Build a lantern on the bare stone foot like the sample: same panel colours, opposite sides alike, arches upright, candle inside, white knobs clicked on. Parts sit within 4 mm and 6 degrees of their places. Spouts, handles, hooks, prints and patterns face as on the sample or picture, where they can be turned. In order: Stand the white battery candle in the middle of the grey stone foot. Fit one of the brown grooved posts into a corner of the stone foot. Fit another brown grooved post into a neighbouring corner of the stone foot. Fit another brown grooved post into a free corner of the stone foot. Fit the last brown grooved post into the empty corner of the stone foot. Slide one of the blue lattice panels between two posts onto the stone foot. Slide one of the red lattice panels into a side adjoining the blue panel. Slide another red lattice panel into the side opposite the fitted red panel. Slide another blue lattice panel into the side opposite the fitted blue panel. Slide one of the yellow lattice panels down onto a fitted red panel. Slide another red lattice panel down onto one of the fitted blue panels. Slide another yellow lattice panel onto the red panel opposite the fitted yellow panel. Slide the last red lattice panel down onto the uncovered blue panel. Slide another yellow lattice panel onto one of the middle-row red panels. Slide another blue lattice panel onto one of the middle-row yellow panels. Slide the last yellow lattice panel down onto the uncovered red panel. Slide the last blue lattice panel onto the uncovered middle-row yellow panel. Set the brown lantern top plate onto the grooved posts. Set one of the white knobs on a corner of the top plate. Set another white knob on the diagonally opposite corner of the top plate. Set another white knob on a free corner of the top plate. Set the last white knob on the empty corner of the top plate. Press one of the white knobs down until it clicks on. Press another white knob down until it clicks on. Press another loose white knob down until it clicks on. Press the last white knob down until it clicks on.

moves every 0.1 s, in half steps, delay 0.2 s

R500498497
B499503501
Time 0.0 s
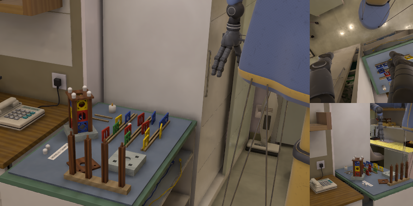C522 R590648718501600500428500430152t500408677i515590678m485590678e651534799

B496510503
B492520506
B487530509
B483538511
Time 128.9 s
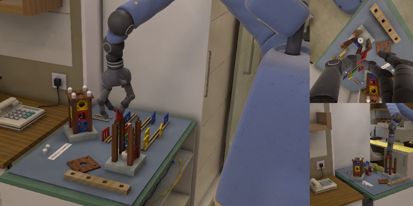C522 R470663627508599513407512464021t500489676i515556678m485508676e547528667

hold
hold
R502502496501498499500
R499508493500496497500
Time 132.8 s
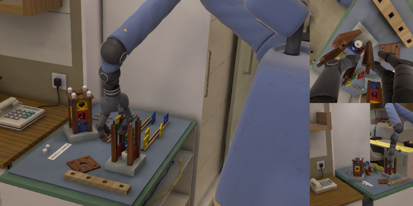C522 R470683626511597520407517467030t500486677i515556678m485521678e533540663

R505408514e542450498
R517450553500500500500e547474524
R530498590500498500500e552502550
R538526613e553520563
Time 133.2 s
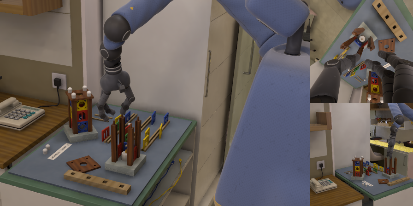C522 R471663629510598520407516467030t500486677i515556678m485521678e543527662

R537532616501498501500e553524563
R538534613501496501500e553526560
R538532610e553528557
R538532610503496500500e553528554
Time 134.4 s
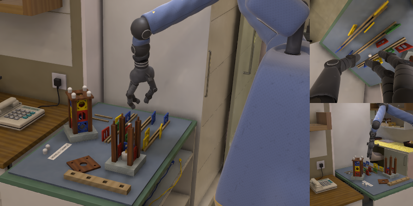C522 R495685702507598519409515461030t500486677i515556678m485521678e582548700

R535540602503498503500e546562537
R526554577503498503500e529556528
R514560547e515570527
R506552521e504564521
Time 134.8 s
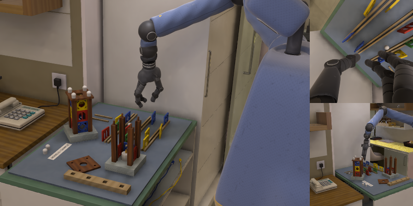C522 R502694726506598520410514459030t500486677i515556678m485521678e593560709

R503534506
R500514497
hold
hold
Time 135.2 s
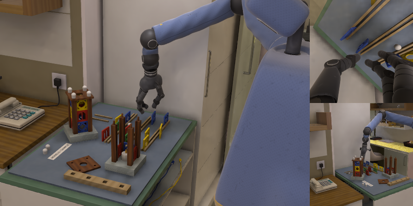C522 R504704731506598520410514459030t500486677i515556678m485521678e595570713

R500498497
hold
hold
hold
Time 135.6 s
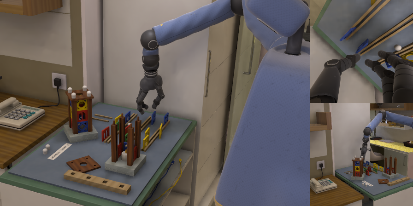C522 R504704730506598521410514459030t500486677i515556678m485521678e596571713

R505498490
R509498480
R514500468500502500500
R517506459500504500500
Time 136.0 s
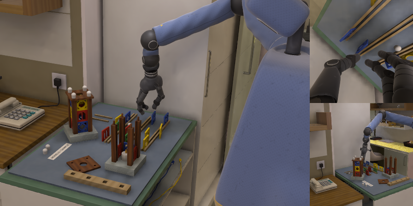C522 R504704730506598521410514459030t500486677i515556678m485521678e596571713

R514518468
R506526483
R497524494
R496516498
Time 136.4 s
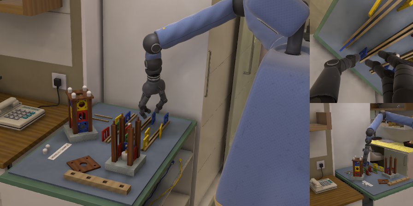C522 R507708723506598521409514460030t500486677i515556678m485521678e597572714

R497506497
R500500497
hold
hold
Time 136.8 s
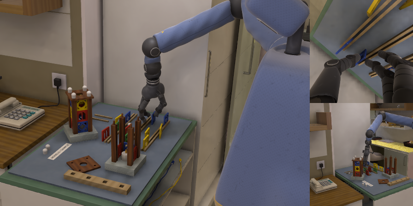C522 R506711723506598521409514460030t500486677i515556678m485521678e596575714

hold
Rt500502500m500488499
hold
Rm500489499
hold
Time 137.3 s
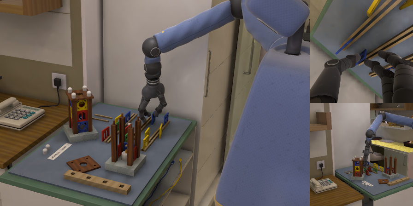C522 R506711723506598520409514460027t500487677i515556678m485516678e596575714

hold
Rt500501500m500497499
Rm500496498
Rt500502499m500495498
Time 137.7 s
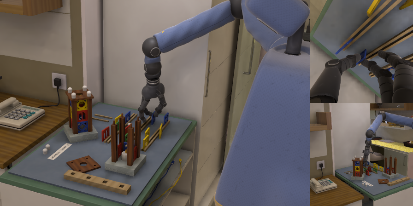C522 R506711723506598521409514460023t500487677i515556678m485509677e596575714

Rt500503499m500495498
Rt500503498m500495498
Rt500504498
hold
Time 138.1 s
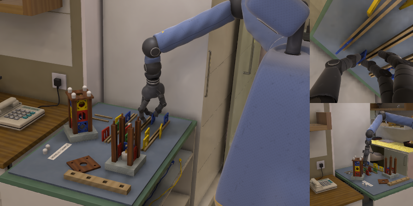C522 R506711723506598520409514460022t500488677i515556678m485508677e596575714

R500494497
R500484497e494492497
R500470497
R499444493
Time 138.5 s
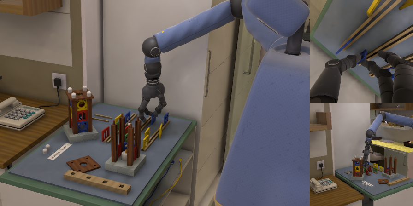C522 R506711723506598520409514460021t500488676i515556678m485508677e596575714

R498422486500496500500
R493408466499488499500e507454487
R486406444497480497500e501450483
R478416419497470497500e492454483
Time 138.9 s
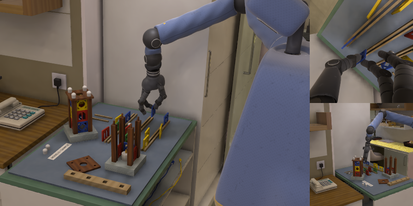C522 R506698721505598520410514458021t500488676i515556678m485508677e598569713

R473432399496462498500e484464483
R470446389496458498500e478466482
R470452383496456498500e474468481
R467452380496456498500e470468479
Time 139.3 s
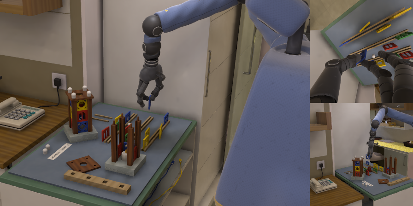C522 R501682703501598519423513438021t500488676i515556678m485508677e598558709

R468450382496456498500e468468478
R467450380496454498500e465466475
R467452380497454500500e464466473
R467452380497454500500e463468472
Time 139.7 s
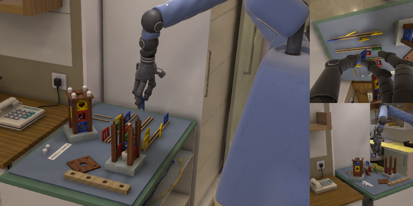C522 R495673682497598517444512418021t500488676i515556678m485508677e591549704

R468452382499454501500e461468470
R468452382499456501500e460466466
R468452382499456501500e459466465
R467452380500454503500e457468460
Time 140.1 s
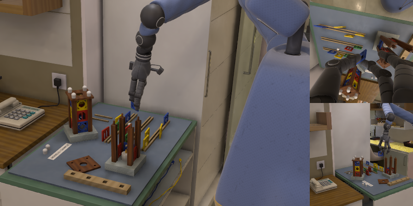C522 R487662654490599514479512403021t500488676i515556678m485508677e582541696

R468452382500454503500e457468458
R470454383503456503500e456468456
R471464390503460503500e455474458
R476496410500468503500e454494469
